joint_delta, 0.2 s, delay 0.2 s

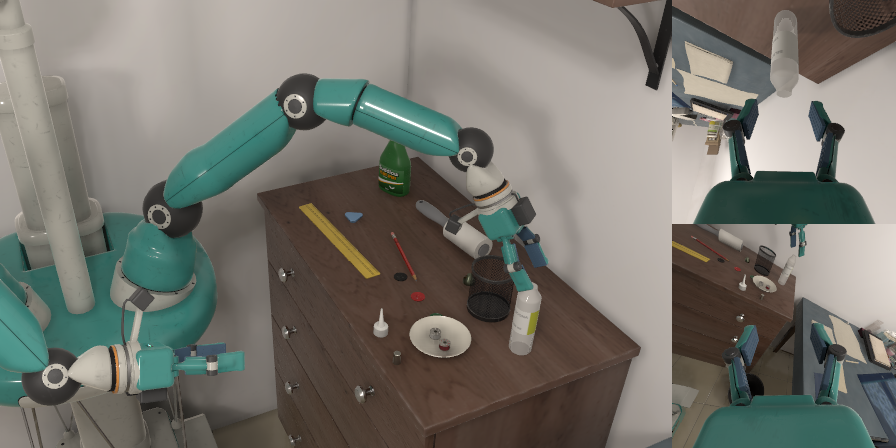R joints -20 44 103 86 52 11, 478 172 179, 1 97 -23, 87 11 48, 68. L joints 46 26 65 -6 42 -15, 488 695 169, 46 31 -83, -56 83 0, 66. Torso joints 512. Camera 1227 1 899, -76 35 -55, 42 91 0

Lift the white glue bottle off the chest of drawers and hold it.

R515600471614617470500 L513525543515430485492
